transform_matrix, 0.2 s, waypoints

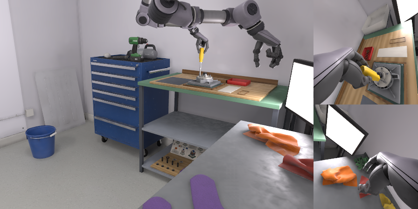R 380 -399 1119, 0 0 -100, 98 -18 0, 41, tips 15 19 124, 23 75 126, 5 75 125, -11 40 66, -27 38 59. L 384 409 1103, -1 5 -100, -100 3 1, 20, tips 15 -28 124, 22 -63 125, 5 -62 125, -12 -43 56, -28 -40 50. Base. Camera -207 -1330 1243, 15 95 -29, 99 -15 1
right matrix: 0.175 0.985 -0.003 0.380 0.985 -0.175 0.001 -0.399 0.000 -0.003 -1.000 1.119; gripper: 0.041; thumb: 0.015 0.019 0.124; index: 0.023 0.075 0.126; middle: 0.005 0.075 0.125; ring: -0.011 0.040 0.066; little: -0.027 0.038 0.059
left matrix: -0.030 -1.000 -0.006 0.384 -0.998 0.030 0.055 0.409 -0.055 0.008 -0.998 1.103; gripper: 0.020; thumb: 0.015 -0.028 0.124; index: 0.022 -0.063 0.125; middle: 0.005 -0.062 0.125; ring: -0.012 -0.043 0.056; little: -0.028 -0.040 0.050
base: 0.000 0.000 0.000

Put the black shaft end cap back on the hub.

right matrix: 0.177 0.984 -0.003 0.380 0.984 -0.177 0.000 -0.400 0.000 -0.003 -1.000 1.120; gripper: 0.042; thumb: 0.014 0.018 0.125; middle: 0.005 0.076 0.125; little: -0.027 0.037 0.059
left matrix: -0.511 -0.860 0.013 0.382 -0.859 0.511 0.042 0.409 -0.043 0.010 -0.999 1.100; gripper: 0.006; thumb: 0.020 -0.065 0.108; index: 0.020 -0.041 0.116; middle: 0.005 -0.047 0.118
